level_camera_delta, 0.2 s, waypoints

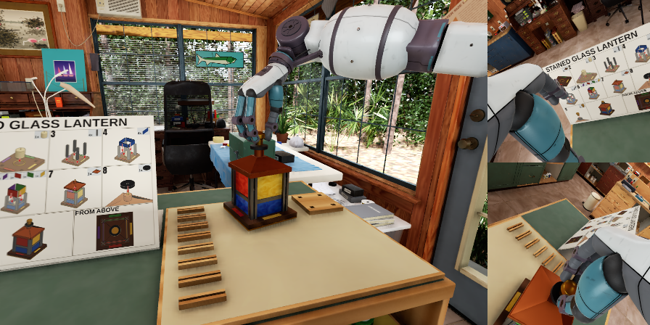R 39 91 609, 0 100 0, -86 0 -51, 21, tips 22 37 153, 33 79 154, 9 79 154. L -365 -36 260, 0 100 0, 57 0 -82, 119, tips 22 14 152, 30 -130 154, 6 -130 154. Base. Camera 311, 0 26 97, 100 0 0

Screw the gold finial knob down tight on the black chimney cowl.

R500500500500503499483t500511498i499494498m499494498 L501500499 B500500500
